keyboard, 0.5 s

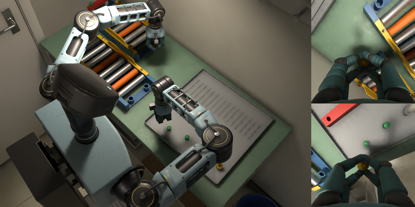R 31 1149 645, 0 100 0, 31 0 -95, 0, tips 19 -4 129, 19 2 130, -19 4 130, -19 -2 130. L 2 1110 1009, 0 100 0, -100 0 -6, 0, tips 20 4 130, 19 -2 130, -19 -3 130, -19 3 130. Base. Camera 1264, 0 85 53, 100 0 0

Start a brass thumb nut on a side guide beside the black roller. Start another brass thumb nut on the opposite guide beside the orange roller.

R> a1 w1 L> a1 f1 w1 B -40 122 2.4
